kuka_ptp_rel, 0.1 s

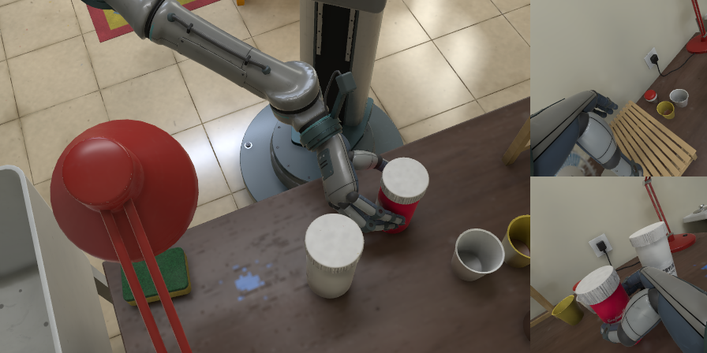R joints 101 17 71 103 7 33 -23, 509 239 64, -5 91 -42, 100 6 0, 50, tips 17 12 123, 22 76 123, 4 77 123, -13 77 120, -28 70 107. L joints 134 90 104 104 -31 -159 100, 363 476 305, 0 0 -100, -89 -45 0, 93, tips 15 10 122, 21 -103 119, 4 -105 123, -13 -106 119, -28 -102 98. Torso joints 633. Camera 871 211 782, -42 -21 -88, -33 94 -6

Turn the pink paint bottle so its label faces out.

R: GRIP(36.0)
R: SET_thumb({thumb_x 0.9, thumb_y -7.9, thumb_z 1.0})
R: SET_index({index_x 0.9, index_y 4.8, index_z -0.2})
R: SET_middle({middle_x 0.0, middle_y 4.0, middle_z 0.0})
R: SET_ring({ring_x 0.0, ring_y 1.9, ring_z 0.1})
